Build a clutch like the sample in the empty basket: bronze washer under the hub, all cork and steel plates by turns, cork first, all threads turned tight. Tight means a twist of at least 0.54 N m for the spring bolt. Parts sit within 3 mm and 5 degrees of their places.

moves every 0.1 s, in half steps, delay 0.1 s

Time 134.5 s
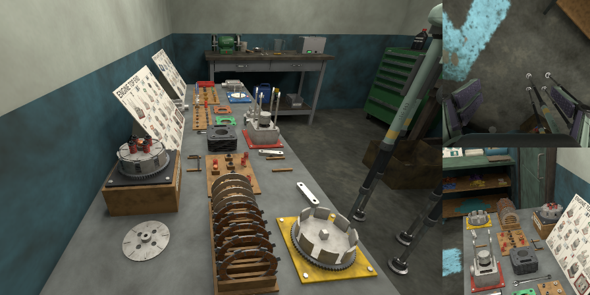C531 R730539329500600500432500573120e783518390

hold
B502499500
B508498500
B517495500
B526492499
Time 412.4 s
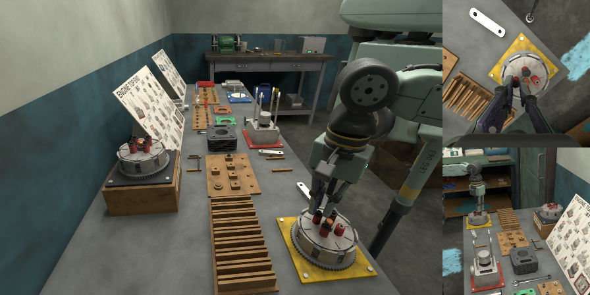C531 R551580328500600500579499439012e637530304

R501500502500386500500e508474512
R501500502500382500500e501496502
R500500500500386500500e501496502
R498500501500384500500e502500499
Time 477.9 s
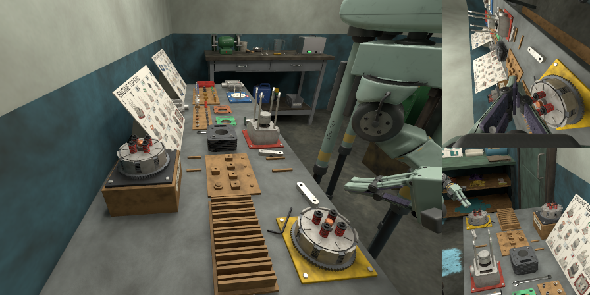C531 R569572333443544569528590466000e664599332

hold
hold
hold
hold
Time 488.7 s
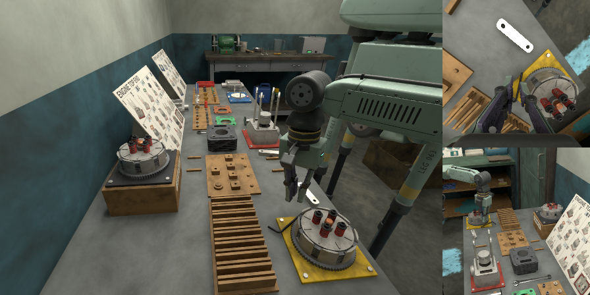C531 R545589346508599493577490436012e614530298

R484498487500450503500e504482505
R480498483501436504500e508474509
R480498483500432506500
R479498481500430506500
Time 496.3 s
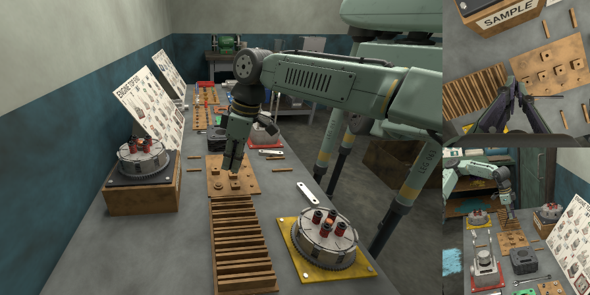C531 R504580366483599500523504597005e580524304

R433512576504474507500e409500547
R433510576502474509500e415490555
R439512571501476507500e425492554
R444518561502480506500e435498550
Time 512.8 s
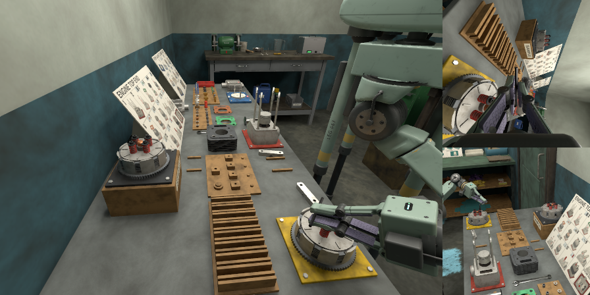C531 R545574318433539564471408526004e652597319

R499502498501502502500
R499506498504504502500
R498508501504506502500
R498510501
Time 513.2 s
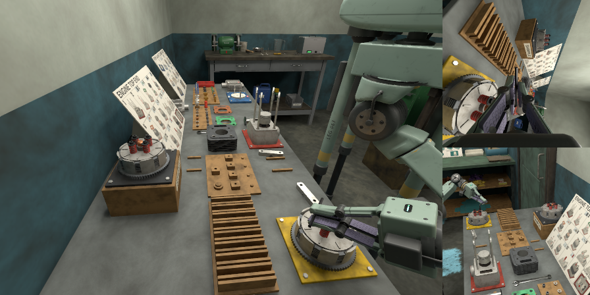C531 R545575317434538565472407526004e651597319

R500510500
R502508499
R500506500
hold
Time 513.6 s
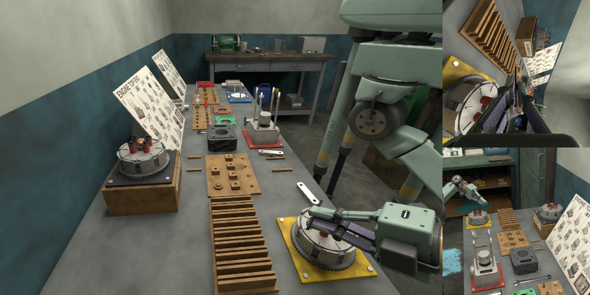C531 R545576317435536567473407525004e650599320

hold
R498500501
R498496501
R498500501
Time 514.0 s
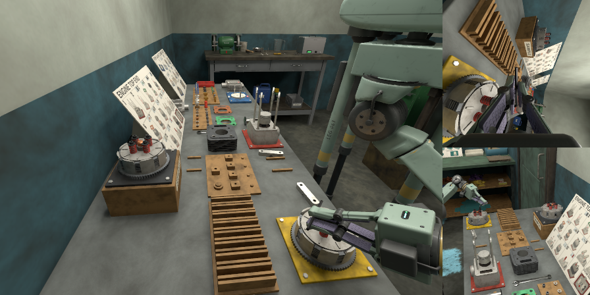C531 R544576317435537567473407525004e650599320

R498506501
R500506500
R500506500
hold
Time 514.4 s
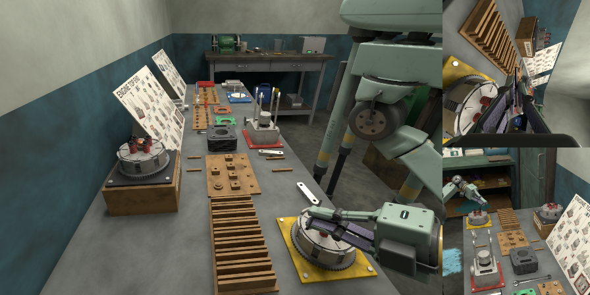C531 R544576318435536567473407525004e650599320

hold
R502500499
R503496497
R502500499
R500506500
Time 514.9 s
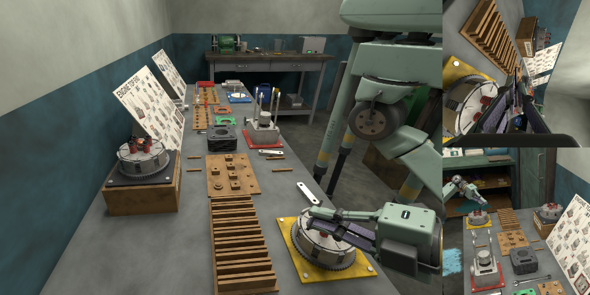C531 R545576317435537566473407525004e650599319

hold
R500506500
hold
hold
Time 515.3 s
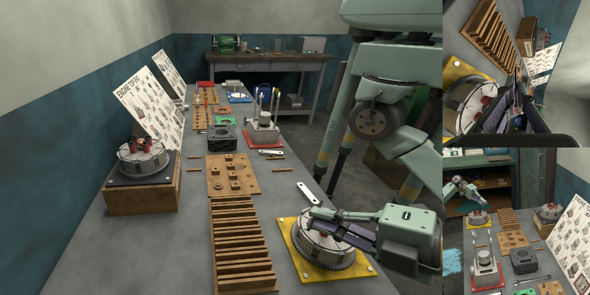C531 R545576317435536567473407525004e650599320

R498500501
R498496501e505490496
R498500501
R500506500
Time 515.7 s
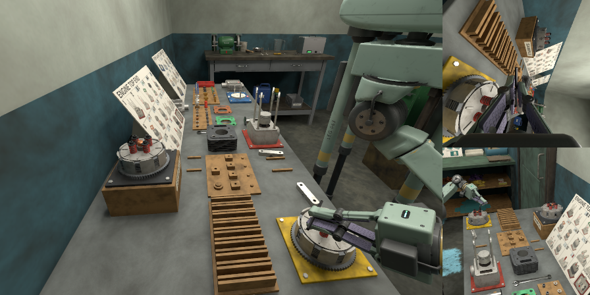C531 R544576317435537566473407526004e650598319

R500506500
hold
hold
R495504504497510500500
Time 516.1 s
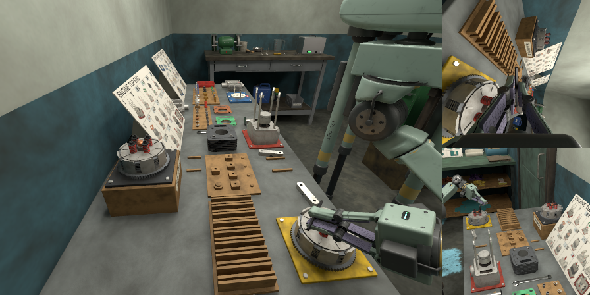C531 R544576317435536567473407525004e650598320

R492504507497520500500
R491506508500524500500
R492504507500522500500
R495504504497514500500
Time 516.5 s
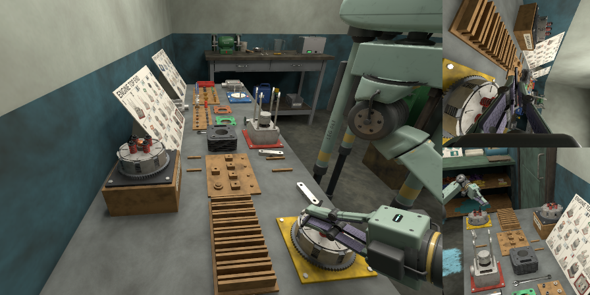C531 R543576318445536575477407527004e646597316

hold
hold
R495504504498510501500
R494504508498520501500
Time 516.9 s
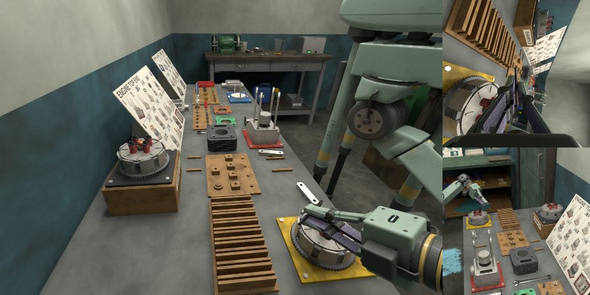C531 R543576319448536578478407529004e643596314

R492504509497524500500
R494504508497522500500
R497504505498514501500
hold
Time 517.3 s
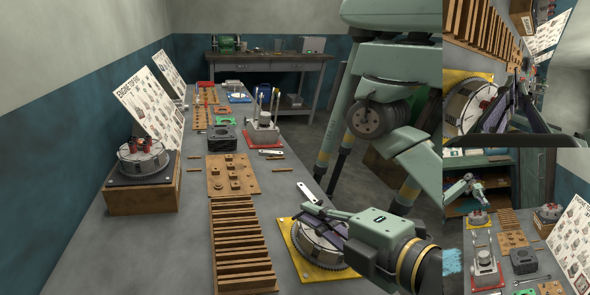C531 R541576320461536585483407532004e636593309

R498504501
Re504494499
hold
R500504500
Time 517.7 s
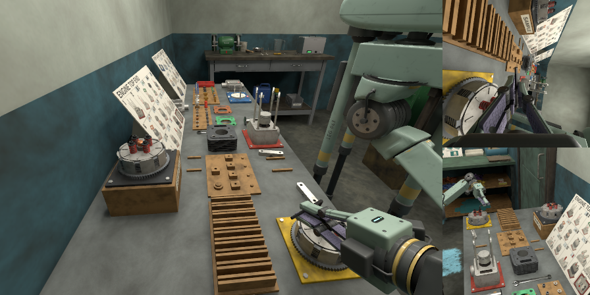C531 R541576320462536585483407532004e636593309

R500504500498502501500
R498504504498510501500
R495504507497518500500
R492504509497522500500
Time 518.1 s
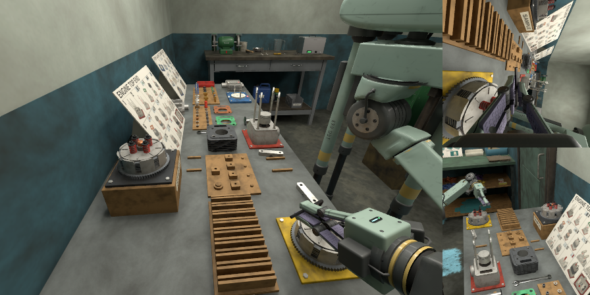C531 R541576321466536587485407533004e635592308

R494504508498522501500
R497504505498514501500
hold
hold
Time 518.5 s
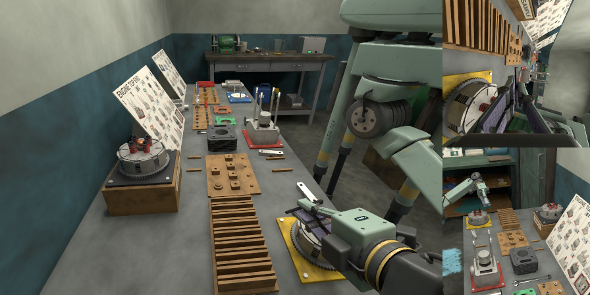C531 R540576322477536590489407534004e628590305

R497504505498510501500
R495504510498520501500
R496504511498524501500
R498504510498522501500
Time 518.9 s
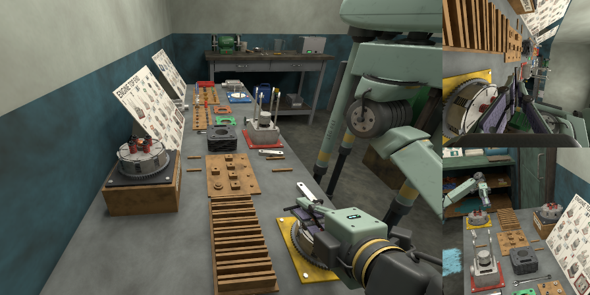C531 R539576323486536592492407535004e625589303

R498504507
R498504504498504501500
hold
R500504500
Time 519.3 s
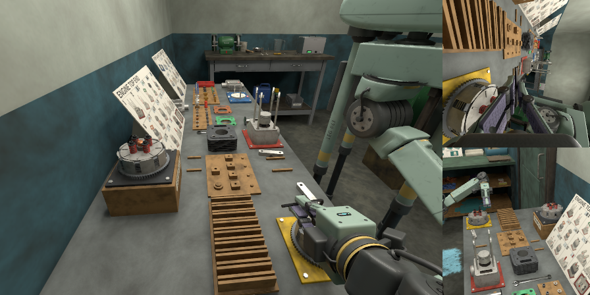C531 R539576325493536593495407536004e620588302

R500504500500502503500
R498504504500510503500
R497504508498520501500e474486491
R496504511498524501500e470482489
R499504511498522501500e480474489
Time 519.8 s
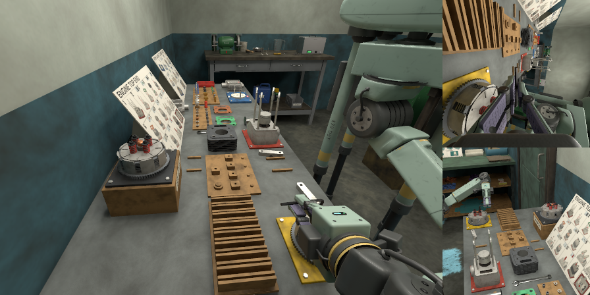C531 R539576325500536593497407536004e617586301

Re491480492
hold
hold
R500494500
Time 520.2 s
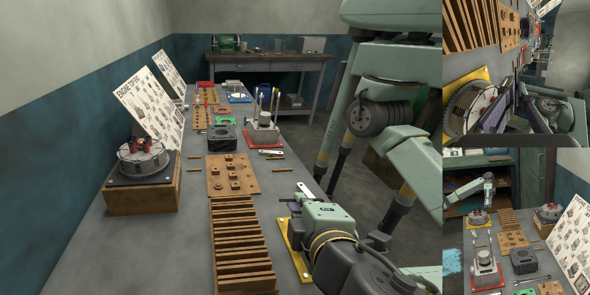C531 R539576327509536593501407536004e614582299

R500484500
R500480497498492501500
R502484493499484498500
R504492489499476498500e542494503
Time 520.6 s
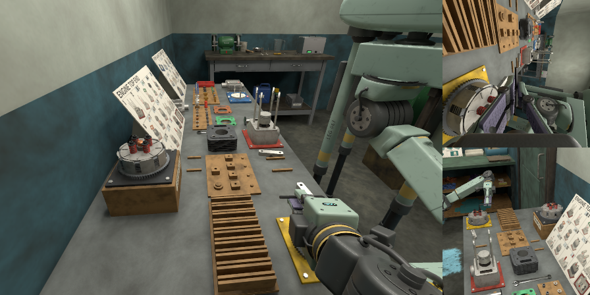C531 R539574326507537593501407537004e614581299

R502498487497472497500
R504500486497470497500
R504500486497470497500
R505500488497470497500
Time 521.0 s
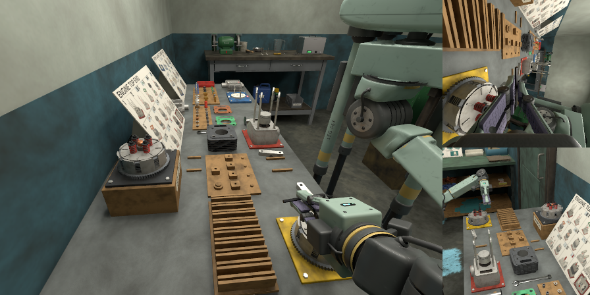C531 R539573324489539592491408538004e624581300

R506500489496470498500
R506500489496470498500
R508500488497470497500
R508498488499472498500e549502521
